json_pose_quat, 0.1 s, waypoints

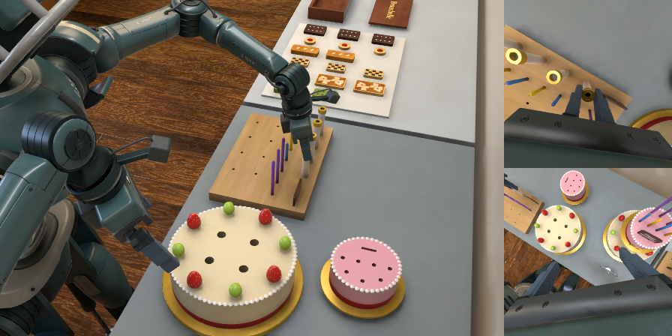R 327 -236 1250, 36 21 -91, 51 -86 0, 110. L 548 318 955, 22 2 -98, 8 -100 0, 21. Base. Camera 504 -745 1822, -6 75 -66, 100 9 0
{"right": {"position": [0.327, -0.236, 1.250], "rotation": [0.055, -0.943, -0.257, -0.206], "gripper": 0.110}, "left": {"position": [0.548, 0.318, 0.955], "rotation": [0.005, -0.993, -0.041, -0.109], "gripper": 0.021}, "base": [0.000, 0.000, 0.000]}

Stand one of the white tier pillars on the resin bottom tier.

{"left": {"gripper": 0.016}}
